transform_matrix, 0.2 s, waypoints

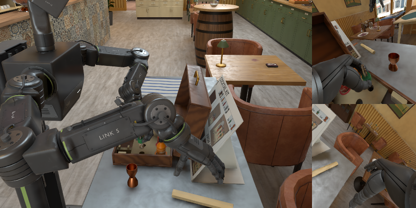R 574 -395 256, 0 0 -100, 100 0 0, 81, tips 13 -10 103, 18 89 104, 3 90 105, -11 90 102, -24 88 86. L 386 -39 106, -14 -38 -91, -90 43 -4, 19, tips 13 -23 104, 20 -54 105, 5 -54 105, -9 -36 47, -18 -35 43. Base. Camera 516 -894 694, -7 89 -45, 100 8 -1
right matrix: 0.000 1.000 -0.002 0.574 1.000 0.000 0.001 -0.395 0.001 -0.002 -1.000 0.256; gripper: 0.081; thumb: 0.013 -0.010 0.103; index: 0.018 0.089 0.104; middle: 0.003 0.090 0.105; ring: -0.011 0.090 0.102; little: -0.024 0.088 0.086
left matrix: -0.403 -0.904 -0.143 0.386 -0.819 0.426 -0.384 -0.039 0.408 -0.038 -0.912 0.106; gripper: 0.019; thumb: 0.013 -0.023 0.104; index: 0.020 -0.054 0.105; middle: 0.005 -0.054 0.105; ring: -0.009 -0.036 0.047; little: -0.018 -0.035 0.043
base: 0.000 0.000 0.000

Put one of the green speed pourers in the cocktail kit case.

right matrix: 0.000 1.000 -0.002 0.574 1.000 0.000 -0.001 -0.395 -0.001 -0.002 -1.000 0.256
left matrix: -0.428 -0.900 -0.078 0.385 -0.846 0.430 -0.315 -0.039 0.317 -0.068 -0.946 0.097; gripper: 0.004; thumb: 0.015 -0.035 0.101; index: 0.019 -0.048 0.104; middle: 0.005 -0.050 0.103; ring: -0.009 -0.035 0.047
